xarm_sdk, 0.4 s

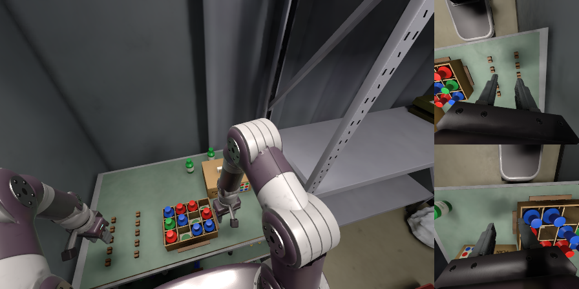R 350 -140 148, 1 1 -100, -16 99 1, 48. L 357 310 202, 1 0 -100, 33 95 0, 38. Base. Camera 22 -20 882, 70 -18 -69, -25 -97 0
right.set_servo_cartesian([349.6, -140.4, 148.2, 179.6, 0.6, -170.6])
right.set_gripper_position(433)
left.set_servo_cartesian([357.0, 310.2, 201.8, 179.9, 0.5, 160.9])
left.set_gripper_position(342)
base.move(0.0, 0.0, 0.0)

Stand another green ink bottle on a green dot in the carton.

right.set_servo_cartesian([343.7, -230.9, 149.1, 180.1, 0.3, -188.4])
left.set_servo_cartesian([356.7, 309.9, 202.1, 179.8, 0.5, 160.9])
base.move(0.1, 0.0, 0.0)
